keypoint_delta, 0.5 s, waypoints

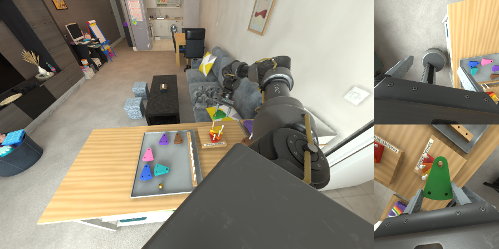R 234 543 650, -11 98 -14, -79 0 61, 67. L -495 325 -10, 0 100 0, 32 0 95, 110. Base. Head -45 45. Camera 754, 0 71 71, 100 0 0

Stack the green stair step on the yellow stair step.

R500551500488500510513499491 L500500500 B500500500
